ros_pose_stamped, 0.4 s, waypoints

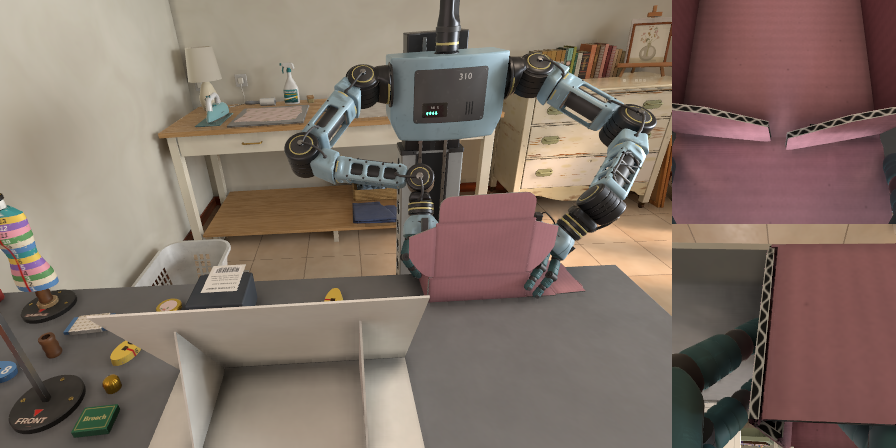R 479 -130 788, 56 -5 -83, 2 100 -5, 10, tips 19 -12 131, 19 14 130, -19 22 131, -19 -12 131. L 480 89 781, 2 -69 -72, -100 -1 -1, 112, tips 18 73 128, 19 -80 124, -19 -74 126, -19 69 128. Base. Camera 1236 -294 1332, -88 -3 -47, 0 100 -6
right_pose: {position: {x: 0.4787, y: -0.1305, z: 0.7879}, orientation: {x: 0.001, y: 0.956, z: -0.026, w: 0.293}}
right_gripper: {position: 0.0096}
right_thumb: {thumb_x: 0.0187, thumb_y: -0.0120, thumb_z: 0.1313}
right_index: {index_x: 0.0186, index_y: 0.0139, index_z: 0.1296}
right_middle: {middle_x: -0.0186, middle_y: 0.0223, middle_z: 0.1315}
right_ring: {ring_x: -0.0186, ring_y: -0.0124, ring_z: 0.1313}
left_pose: {position: {x: 0.4802, y: 0.0887, z: 0.7813}, orientation: {x: 0.660, y: -0.652, z: 0.269, w: 0.260}}
left_gripper: {position: 0.1117}
left_thumb: {thumb_x: 0.0184, thumb_y: 0.0734, thumb_z: 0.1275}
left_index: {index_x: 0.0186, index_y: -0.0802, index_z: 0.1237}
left_middle: {middle_x: -0.0186, middle_y: -0.0736, middle_z: 0.1257}
left_ring: {ring_x: -0.0186, ring_y: 0.0692, ring_z: 0.1276}
base: {forward: 0.0000, left: 0.0000, turn_left: 0.000}

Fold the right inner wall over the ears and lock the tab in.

right_pose: {position: {x: 0.4808, y: -0.1306, z: 0.7829}, orientation: {x: -0.002, y: 0.968, z: -0.032, w: 0.249}}
right_gripper: {position: 0.0126}
right_thumb: {thumb_x: 0.0187, thumb_y: -0.0119, thumb_z: 0.1310}
right_index: {index_x: 0.0186, index_y: 0.0174, index_z: 0.1309}
right_middle: {middle_x: -0.0186, middle_y: 0.0128, middle_z: 0.1313}
right_ring: {ring_x: -0.0186, ring_y: -0.0129, ring_z: 0.1311}
left_pose: {position: {x: 0.4804, y: 0.0879, z: 0.7785}, orientation: {x: 0.660, y: -0.652, z: 0.265, w: 0.262}}
left_gripper: {position: 0.1116}
left_thumb: {thumb_x: 0.0185, thumb_y: 0.0694, thumb_z: 0.1294}
left_index: {index_x: 0.0186, index_y: -0.0713, index_z: 0.1286}
left_middle: {middle_x: -0.0196, middle_y: -0.0690, middle_z: 0.1282}
left_ring: {ring_x: -0.0186, ring_y: 0.0640, ring_z: 0.1296}
base: {forward: -0.0001, left: -0.0001, turn_left: 0.000}
